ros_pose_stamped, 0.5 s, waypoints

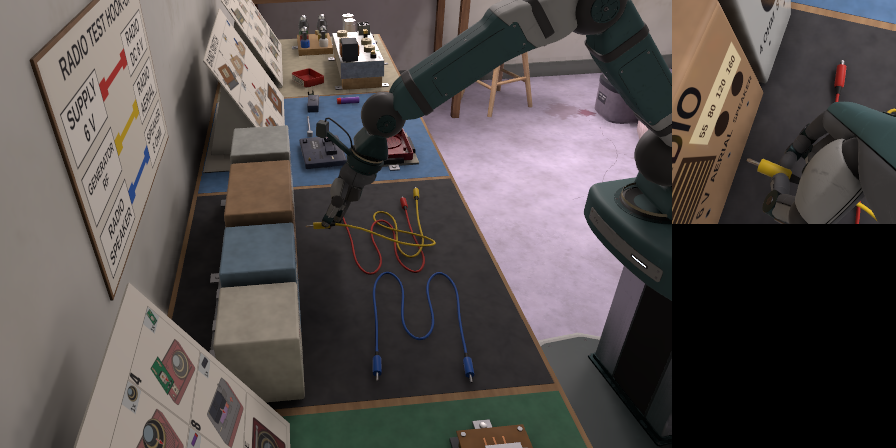R 683 -76 49, 57 47 -67, -18 -72 -67, 0, tips 18 35 106, 19 55 109, 7 45 62. Base. Camera 833 773 655, -16 -81 -57, -98 22 -3
pose: {position: {x: 0.6834, y: -0.0756, z: 0.0489}, orientation: {x: -0.893, y: 0.189, z: -0.254, w: 0.319}}
gripper: {position: 0.0001}
thumb: {thumb_x: 0.0176, thumb_y: 0.0354, thumb_z: 0.1062}
index: {index_x: 0.0185, index_y: 0.0555, index_z: 0.1085}
middle: {middle_x: 0.0065, middle_y: 0.0454, middle_z: 0.0620}
base: {forward: 0.0000, left: 0.0000, turn_left: 0.000}

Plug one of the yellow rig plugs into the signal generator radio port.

pose: {position: {x: 0.6827, y: -0.0763, z: 0.0491}, orientation: {x: -0.893, y: 0.188, z: -0.255, w: 0.319}}
gripper: {position: 0.0000}
thumb: {thumb_x: 0.0187, thumb_y: 0.0459, thumb_z: 0.1002}
index: {index_x: 0.0208, index_y: 0.0449, index_z: 0.1019}
middle: {middle_x: 0.0065, middle_y: 0.0454, middle_z: 0.0614}
